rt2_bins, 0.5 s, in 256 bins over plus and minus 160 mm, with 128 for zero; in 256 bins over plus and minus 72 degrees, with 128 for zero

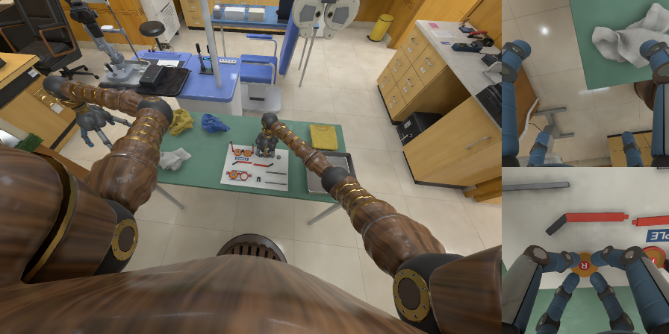R 712 13 54, 0 0 -100, 72 69 0, 28, tips 0 -24 177, 25 0 177, 0 24 177, -26 -1 177. L 551 804 262, 0 0 -100, 59 -81 0, 195, tips 0 110 179, 110 0 179, 0 -110 179, -110 0 179. Camera 104 14 946, 48 7 -87, 15 -99 0

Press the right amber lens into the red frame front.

0 128 129 136 128 128 128 238 128 128 128 128 128 128 128 128 128 128 128 128 128 128 128 128 128 128 0 128 128 128 128 128 128 128 128 128 128 128 128
